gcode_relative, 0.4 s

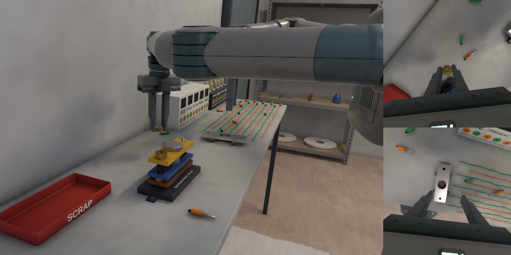R 470 -363 945, 0 0 -100, -6 -100 0, 84. L 675 -96 906, -1 0 -100, -71 -70 0, 29. Base. Camera 381 786 1194, 20 -94 -29, -97 -22 6

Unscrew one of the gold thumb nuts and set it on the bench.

T2 G91 G1 X0.1 Y-0.6 Z-62.7 A0.3 B0.0 C-9.4 S0.9
